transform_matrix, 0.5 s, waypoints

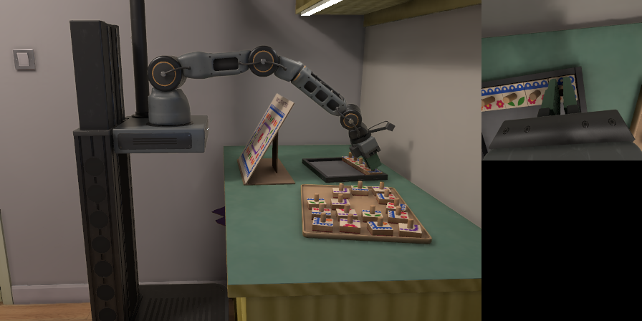R 750 -47 50, 49 6 -87, 12 -99 0, 9. Base. Camera 247 -1405 406, 4 97 -24, 100 -4 0
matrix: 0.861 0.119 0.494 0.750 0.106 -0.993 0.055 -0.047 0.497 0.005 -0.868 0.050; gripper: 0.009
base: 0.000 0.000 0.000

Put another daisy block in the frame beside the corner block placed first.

matrix: 0.863 0.119 0.491 0.751 0.104 -0.993 0.056 -0.047 0.495 0.003 -0.869 0.049; gripper: 0.027
